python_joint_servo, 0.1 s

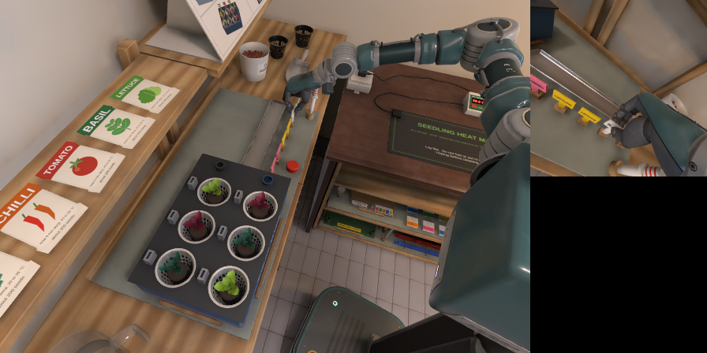R joints 82 79 -101 97 78 -33 11, 542 -384 82, 3 1 -100, 98 21 3, 0, tips 15 39 124, 24 54 125, 6 53 125, -10 40 61, -20 39 55. Torso joints 693. Base. Camera 277 320 731, 26 -53 -81, -87 -50 5
arm.servo_j([1.439, 1.385, -1.767, 1.696, 1.370, -0.580, 0.200])
arm.gripper.move(0.000)
arm.move_thumb(0.015, 0.039, 0.124)
arm.move_index(0.024, 0.054, 0.125)
arm.move_middle(0.006, 0.053, 0.125)
arm.move_ring(-0.010, 0.040, 0.061)
arm.move_little(-0.020, 0.039, 0.055)
torso.move(0.693)
base.move(0.000, 0.000, 0.000)

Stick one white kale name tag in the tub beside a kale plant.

arm.servo_j([1.489, 1.356, -1.721, 1.749, 1.301, -0.686, 0.313])
arm.move_thumb(0.018, 0.058, 0.116)
arm.move_index(0.021, 0.044, 0.121)
arm.move_middle(0.005, 0.043, 0.120)
arm.move_ring(-0.010, 0.040, 0.058)
arm.move_little(-0.020, 0.039, 0.053)
